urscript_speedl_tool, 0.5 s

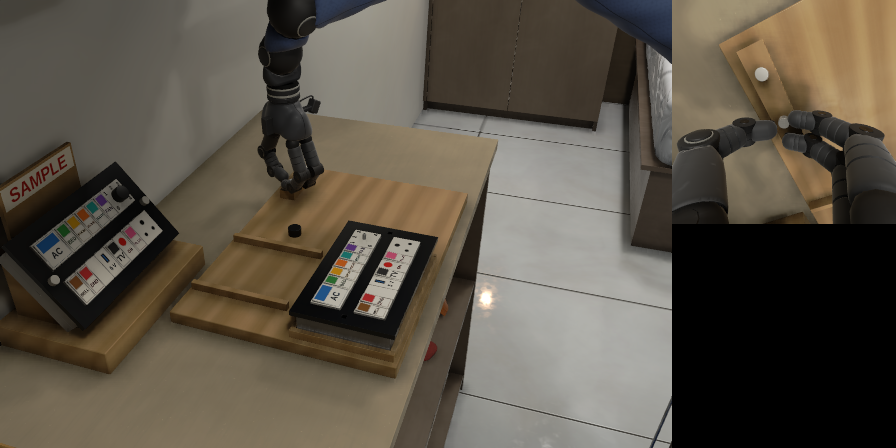R -96 656 1174, 2 100 -1, 68 -2 -74, 8, tips 0 -20 158, 15 14 160, -15 9 160. Base. Camera 697, -1 54 84, 100 1 0

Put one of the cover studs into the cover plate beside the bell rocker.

speedl(in_tool([0.000, 0.000, 0.000, 0.00, 0.00, 0.00]), a=5)
rq_move(255)
set_thumb([0.000, 0.019, -0.006])
set_index([0.000, -0.014, -0.005])
set_middle([0.000, -0.006, -0.004])
set_base([0.000, 0.000, 0.000])
